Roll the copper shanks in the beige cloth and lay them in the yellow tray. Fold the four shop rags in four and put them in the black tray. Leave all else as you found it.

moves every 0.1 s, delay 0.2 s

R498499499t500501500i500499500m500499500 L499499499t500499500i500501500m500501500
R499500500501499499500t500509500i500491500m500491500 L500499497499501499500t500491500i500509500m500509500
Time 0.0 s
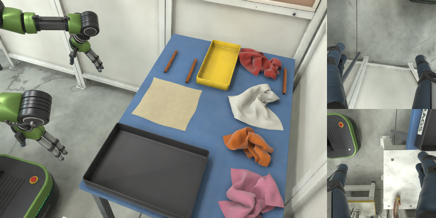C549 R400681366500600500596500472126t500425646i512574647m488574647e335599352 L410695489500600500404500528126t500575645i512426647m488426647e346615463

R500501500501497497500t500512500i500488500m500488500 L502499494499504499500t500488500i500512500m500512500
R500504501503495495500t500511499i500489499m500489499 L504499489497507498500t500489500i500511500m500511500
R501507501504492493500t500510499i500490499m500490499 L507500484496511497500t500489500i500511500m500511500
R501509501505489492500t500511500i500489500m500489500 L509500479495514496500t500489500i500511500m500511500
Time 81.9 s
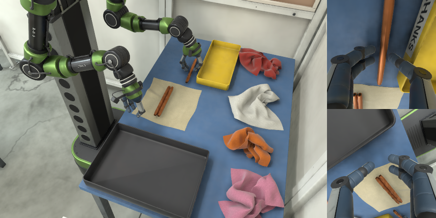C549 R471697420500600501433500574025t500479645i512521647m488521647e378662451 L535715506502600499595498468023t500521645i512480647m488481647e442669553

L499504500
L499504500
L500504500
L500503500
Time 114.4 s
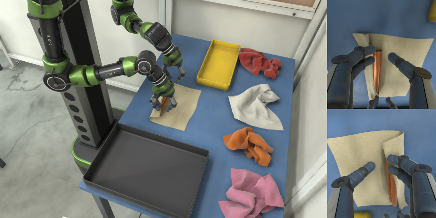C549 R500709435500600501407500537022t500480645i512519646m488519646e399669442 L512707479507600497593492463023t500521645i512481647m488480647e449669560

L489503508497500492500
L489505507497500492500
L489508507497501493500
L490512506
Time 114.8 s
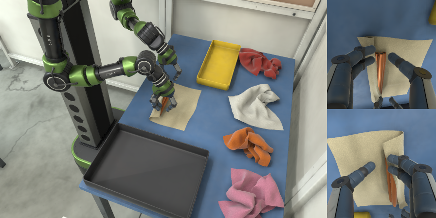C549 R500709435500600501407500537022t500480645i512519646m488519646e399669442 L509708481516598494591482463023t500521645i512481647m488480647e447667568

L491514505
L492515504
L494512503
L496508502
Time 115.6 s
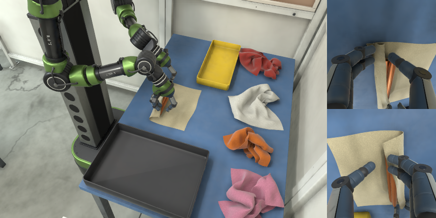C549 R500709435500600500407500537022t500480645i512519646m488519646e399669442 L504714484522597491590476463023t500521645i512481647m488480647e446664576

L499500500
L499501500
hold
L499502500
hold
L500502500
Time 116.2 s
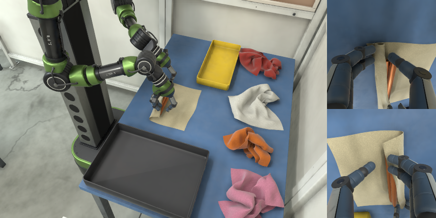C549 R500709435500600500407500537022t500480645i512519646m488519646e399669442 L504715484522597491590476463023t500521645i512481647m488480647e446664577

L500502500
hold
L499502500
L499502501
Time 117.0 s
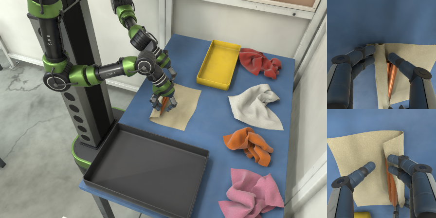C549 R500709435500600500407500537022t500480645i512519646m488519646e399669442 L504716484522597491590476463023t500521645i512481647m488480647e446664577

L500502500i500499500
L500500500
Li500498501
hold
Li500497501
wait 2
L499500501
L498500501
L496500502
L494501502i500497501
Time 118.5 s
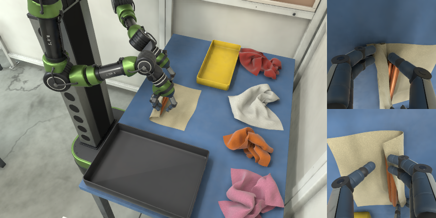C549 R500709435500600500407500537022t500480645i512519646m488519646e399669442 L503716485522597491590476463022t500521645i512481646m488481647e447664578

L491501503
L491501504
L491500504i500496501
L492500504
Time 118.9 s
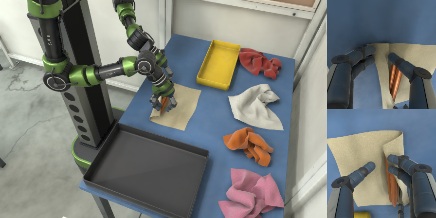C549 R500709435500600500407500537022t500480645i512519646m488519646e399669442 L500716486522597491590476463022t500521645i512481646m488481647e448663580

L492500503
L491501503
L491501503
L491501503
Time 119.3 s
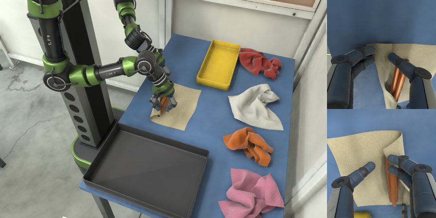C549 R500709435500600500407500537022t500480645i512519646m488519646e399669442 L498716487522597491590476463023t500521645i512481646m488481647e449663582

L492500503
L494501503
L495501503i500497502
hold
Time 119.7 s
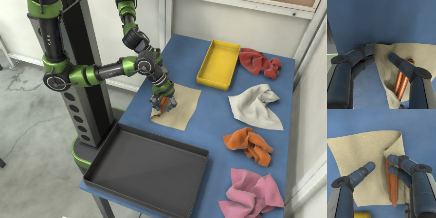C549 R500709435500600500407500537022t500480645i512519646m488519646e399669442 L495716488522597491590476463023t500521645i512481646m488481647e450662584

Li500496502
hold
hold
R499499500499500498500t500492500i500508500m500508500
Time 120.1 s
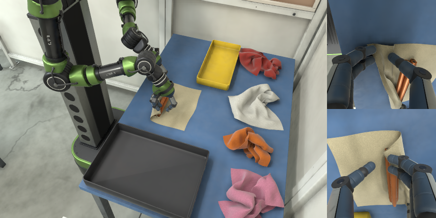C549 R500709435500600500407500537022t500480645i512519646m488519646e399669442 L494716488522597491590476463022t500521645i512482647m488481647e451661585

R499498500498500495500t500486500i500514500m500515500 Li500494501
R499497500497500492500m500513500
R499496499496500489500
R499496499495500487500
R499496499495500486500 Li500495502
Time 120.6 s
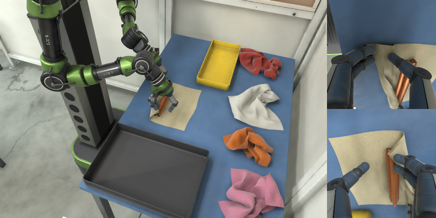C549 R500709435505600498407506537047t500467645i512531646m488531647e397668442 L494716488522597491590476463023t500521645i512481646m488481647e451661585

R499496499495500487500
R499496499495500487500
R499496499494500486500
R499496499494500486500
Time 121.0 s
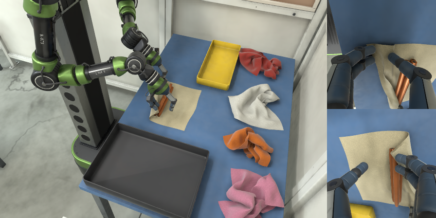C549 R500708435520598493409521537050t500466645i512533646m488533647e389666441 L494716488522597491590476463023t500521645i512481646m488481647e451661585

R499497499494500486500
R499497499495500487500 Li500494502
R499497499496500489500
R499497500497499491500
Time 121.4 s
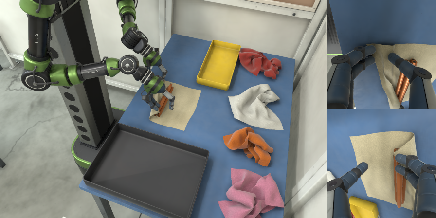C549 R501706434534593486414537535050t500466645i512533646m488533647e381664439 L494716488522597491590476463023t500521645i512481647m488481647e451661585

R500498500498500494500
hold
R500500500499500499500
hold
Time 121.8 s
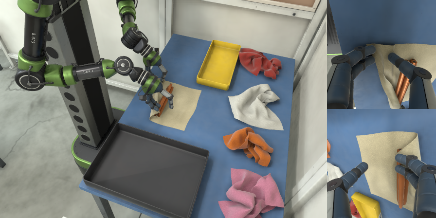C549 R501705434543589483418546533050t500466645i512533646m488533647e377662436 L494716488522597491590476463023t500521645i512481647m488481647e451661585

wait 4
R500500499
hold
hold
hold
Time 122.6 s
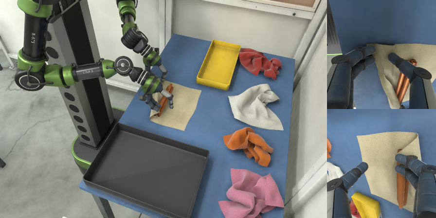C549 R501705434543588483418547533050t500466645i512533646m488533647e377662436 L494716488522597491590476463023t500521645i512481647m488481647e451661585

hold
hold
R500501500
hold
R500502500 Li500493502
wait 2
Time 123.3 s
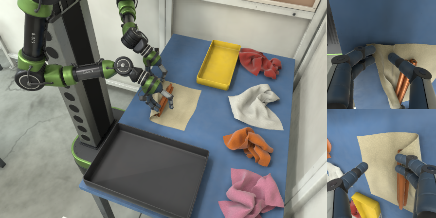C549 R501706433543588483418547533050t500466645i512533646m488533647e377662436 L494716488522597491590476463023t500521645i512481647m488481647e451661585

R499501500
R499502500
hold
hold
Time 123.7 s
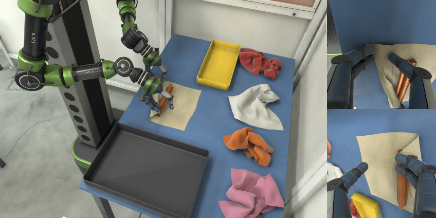C549 R501706433543588483418547533050t500466645i512533646m488533647e377662436 L494716488522597491590476463023t500521645i512481647m488481647e451661585

R500501500
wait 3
R499500501
R498500501
R496500502m500501500
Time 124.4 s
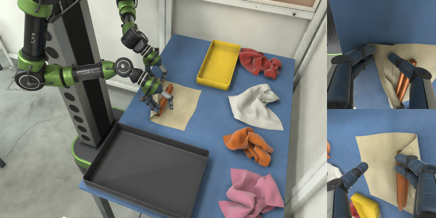C549 R501707433543588483418547533050t500466645i512533646m488533646e377662436 L494716488522597491590476463023t500521645i512481647m488481647e451661585

R495500502
R494501502
R494502501
R494503501m500502501
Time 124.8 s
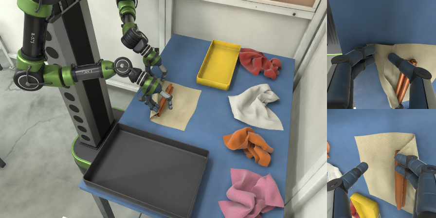C549 R500707434543588483418547533050t500466645i512533646m488533646e376661436 L494716488522597491590476463023t500521645i512481647m488481647e451661585

R494503501
R494504501
R495505501i500501501m500505501
R495506501m500507501
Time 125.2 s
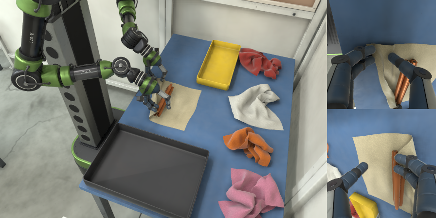C549 R498707434543588483418547533048t500466645i512533646m488530646e375660435 L494716488522597491590476463023t500521645i512481647m488481647e451661585

R495507500m500509501
R495508500m500511502
R496508500m500512502
R497506500m500501500
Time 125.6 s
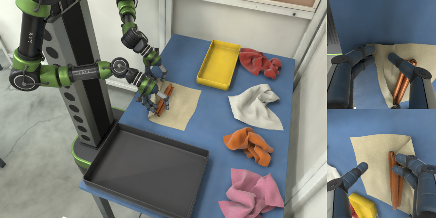C549 R496709435543588483418547533050t500466645i512534647m488531646e374660434 L494716488522597491590476463023t500521645i512481647m488481647e451661585

R496506500m500498499
R495507500m500499500
R495507500
R495507500i500501500 L500501499
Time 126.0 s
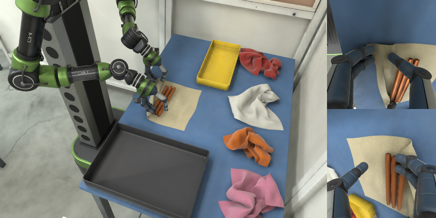C549 R495711435543588483418547533049t500466645i512532647m488532646e373659434 L494716488522597491590476463023t500521645i512481647m488481647e451661585

R495507500m500505501
R500500500i500504500 L500500500
Ri500506500m500509502
Rm500511502
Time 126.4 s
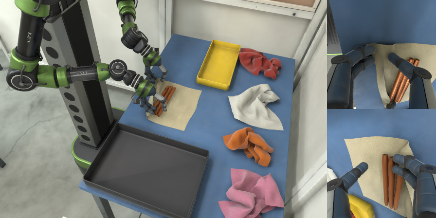C549 R494712435543588483418547533045t500466645i512529646m488527645e372659433 L494716488522597491590476463023t500521645i512480647m488481647e451661585

Ri500505500m500510502 Li500495501
Rm500509501
Ri500503501m500509501
Li500496501
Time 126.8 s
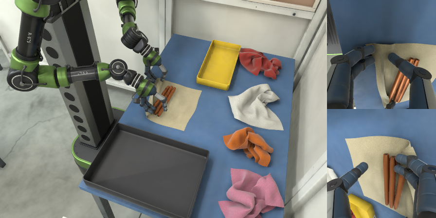C549 R494711435543589483418547533050t500466645i512534646m488532647e372659433 L494716488522597491590476463024t500521645i512479647m488481647e451661585

Ri500501501 Li500497501
R500501500m500508501
R500499500
R499496500i500499500 Li500498501
R497495501
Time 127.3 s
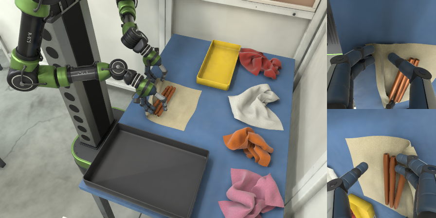C549 R494711435543589483418547533051t500466645i512535647m488533647e372659433 L494716489522597491590476463024t500521645i512479647m488481647e451661585

R495495503
R493497504i500498500m500502500 Li500499501
R491499504m500500499
R490501504m500498499
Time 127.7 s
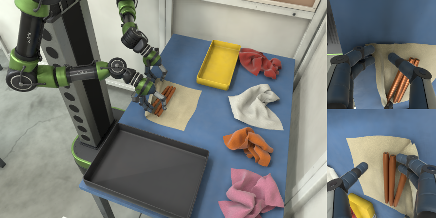C549 R493709436543588483418547533054t500466645i512535647m488539648e372658432 L494716489522597491590476463023t500521645i512479647m488481647e451661585

R490503505m500498500
R492506504m500498500 Li500499500
R493507504m500498500
R494508503
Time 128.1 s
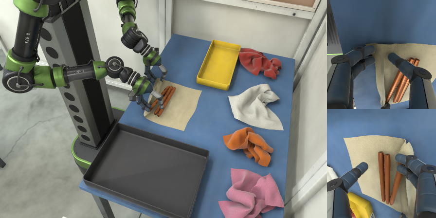C549 R490710437543588483418547533052t500466645i512533647m488536647e370657429 L494716489522597491590476463023t500521645i512480647m488481647e451661585

R495508503 Li500499500
Ri500503500
Rm500507502 Li500500501
Ri500507501m500509503
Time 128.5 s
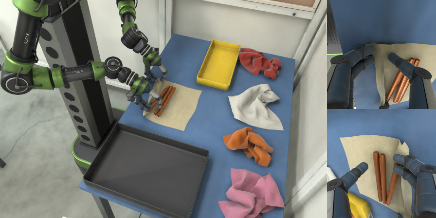C549 R489711438544588483418547533046t500466645i512529646m488528645e369656426 L494716489522597491590476463023t500521645i512480647m488481647e451661585

Ri500508501m500511503
Ri500509502m500512503
Ri500509502m500513503 Li500499500
Ri500510502m500514502
